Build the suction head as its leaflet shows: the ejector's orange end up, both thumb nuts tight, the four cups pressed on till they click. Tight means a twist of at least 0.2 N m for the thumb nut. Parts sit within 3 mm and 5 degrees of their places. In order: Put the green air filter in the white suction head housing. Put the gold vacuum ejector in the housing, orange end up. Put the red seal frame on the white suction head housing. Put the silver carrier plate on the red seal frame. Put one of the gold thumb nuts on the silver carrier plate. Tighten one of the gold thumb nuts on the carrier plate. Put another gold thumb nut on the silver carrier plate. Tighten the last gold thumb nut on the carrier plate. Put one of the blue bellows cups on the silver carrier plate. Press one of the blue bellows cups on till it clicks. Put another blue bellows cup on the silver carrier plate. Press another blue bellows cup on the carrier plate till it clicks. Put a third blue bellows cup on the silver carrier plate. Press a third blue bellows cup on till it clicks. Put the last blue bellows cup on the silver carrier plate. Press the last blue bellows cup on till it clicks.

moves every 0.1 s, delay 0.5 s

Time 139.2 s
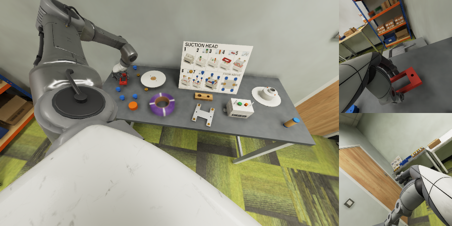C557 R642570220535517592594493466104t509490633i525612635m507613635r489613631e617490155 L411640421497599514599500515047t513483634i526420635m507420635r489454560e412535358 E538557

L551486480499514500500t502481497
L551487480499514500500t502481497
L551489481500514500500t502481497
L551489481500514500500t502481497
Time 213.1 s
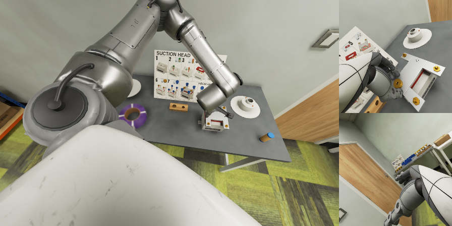C557 R642572220535517592594494466104t509490633i525612635m507613635r489613631e617493154 L551624332501600499463500407032t515474634i526426635m506425635r489457570e494529363 E538557

L499499499500449500500e516498490
L499500500500449500500
L499499500499449500500
L499500500499449500500
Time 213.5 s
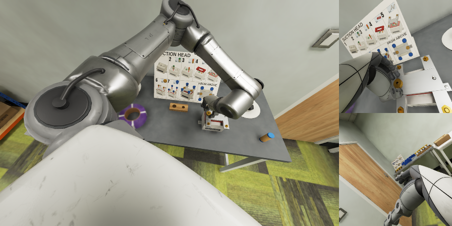C557 R642572220535517592594493466104t509490633i525612635m507613635r489613631e617493154 L551624332501600500537499407032t515474634i526426635m506425635r489457571e506535357 E538557

L499500500499449500500e487518509
L499501500499448499500
L499500500500448499500
L498500500500449500500
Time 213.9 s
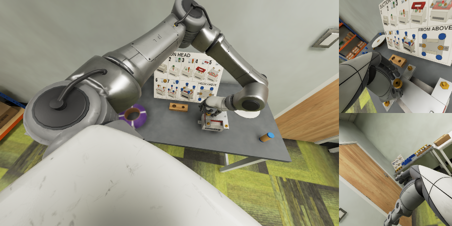C557 R642572221535517592594493466104t509490633i525612635m507613635r489613631e616493155 L551624332500600501586500450032t515474634i526426635m506425635r489457571e509536356 E538557

L498500500499449499500
L499500500499449499500
L499499500499449499500
L499499500499452499500
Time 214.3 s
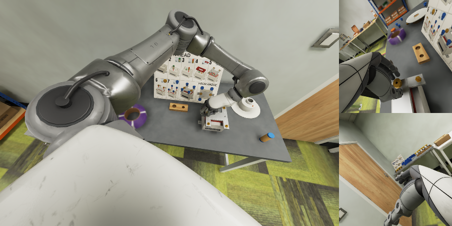C557 R642572220535517592594493466104t509490633i525612635m507613635r489613631e616492154 L551624331500600500595499532032t515474634i526426635m506425635r489457571e501545361 E538557

L499499500499469499500
hold
L499499500499498499500
hold
